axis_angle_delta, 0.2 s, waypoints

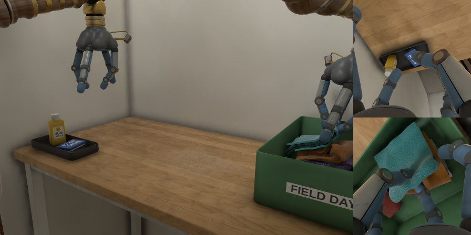R 659 -444 132, 1 25 -97, -6 -97 -25, 7, tips 0 -12 180, 73 0 179, -2 14 181, -116 0 177. L 509 231 209, 0 0 -100, 37 -93 0, 38, tips 0 12 179, 116 0 177, 0 -45 178, -129 0 171. Base. Camera -181 -481 339, 83 50 -25, 52 -86 0

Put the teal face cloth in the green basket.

right position: -0.1 -2.3 -1.3; rotation: 0.95 -0.31 -0.03 1.0; gripper: 0.0; thumb: 0.0 0.7 -0.3; index: 0.0 0.0 0.0; middle: 0.2 -0.7 -0.4; ring: 0.0 0.0 0.0
left position: 0.0 0.0 0.0; rotation: -0.97 0.23 0.03 0.1; gripper: 3.7; thumb: 0.0 0.0 0.0; index: 0.0 0.0 0.0; middle: 0.0 0.0 0.0; ring: 0.0 0.0 0.0
base: 0.0 0.0 0.0
